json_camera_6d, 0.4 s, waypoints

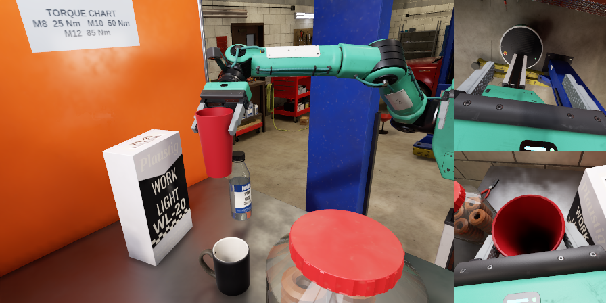R -30 -54 618, -28 84 -45, -91 -9 41, 82. L 604 -59 678, 7 93 37, -70 -22 69, 110. Camera 505, -7 -93 -37
{"right": {"position": [-0.030, -0.054, 0.618], "rotation": [-0.303, -0.528, -0.793, -0.909, -0.088, 0.406], "gripper": 0.082}, "left": {"position": [0.604, -0.059, 0.678], "rotation": [-0.715, 0.306, -0.628, -0.695, -0.218, 0.685], "gripper": 0.110}}

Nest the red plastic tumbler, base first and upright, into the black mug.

{"right": {"position": [-0.002, 0.074, 0.534], "rotation": [-0.290, -0.529, -0.798, -0.917, -0.084, 0.389], "gripper": 0.079}, "left": {"position": [0.604, -0.059, 0.678], "rotation": [-0.715, 0.305, -0.628, -0.695, -0.219, 0.685], "gripper": 0.110}}
